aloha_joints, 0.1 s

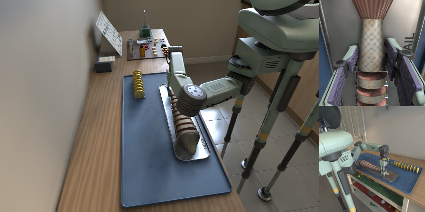R joints -39 100 76 135 73 93 -7, 510 -167 32, 0 0 -100, -100 0 0, 45. Torso joints 563. Base. Camera 708 758 700, -9 -77 -63, -99 14 -2
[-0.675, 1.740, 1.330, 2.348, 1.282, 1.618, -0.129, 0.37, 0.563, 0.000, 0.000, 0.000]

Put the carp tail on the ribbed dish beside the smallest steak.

[-0.675, 1.741, 1.330, 2.349, 1.282, 1.617, -0.129, 0.48, 0.563, 0.000, 0.000, 0.000]
